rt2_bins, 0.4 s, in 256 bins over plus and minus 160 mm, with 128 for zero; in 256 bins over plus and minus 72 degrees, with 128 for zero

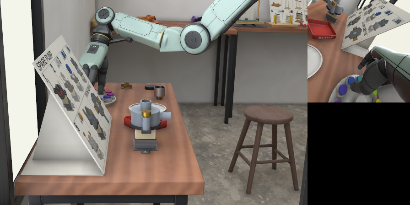R 667 -65 57, 1 0 -100, 26 97 0, 30, tips 19 22 149, 19 90 150, 8 52 85, -13 48 77. Base. Camera 331 1424 466, 9 -96 -28, -100 -10 2

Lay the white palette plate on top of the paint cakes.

0 80 129 134 128 129 106 186 128 128 128 128 128 128 128 128 130 128 128 129 128 128 128
